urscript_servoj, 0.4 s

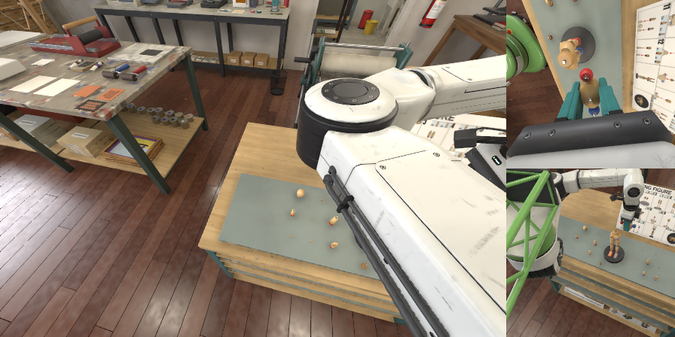R joints -19 85 85 104 -86 -96 19, 700 -243 1095, 1 0 -100, 97 -23 1, 30. Torso joints 510. Base. Camera 518 194 1424, 62 -1 -79, -1 -100 0
servoj([-0.3330, 1.4919, 1.4765, 1.8096, -1.5095, -1.6769, 0.3365])
rq_move(175)
set_torso([0.510])
set_base([0.000, 0.000, 0.0000])

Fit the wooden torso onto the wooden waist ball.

servoj([-0.4592, 1.5300, 1.4269, 1.9477, -1.5831, -1.7203, 0.3197])
rq_move(254)
set_base([0.000, 0.000, -0.0001])
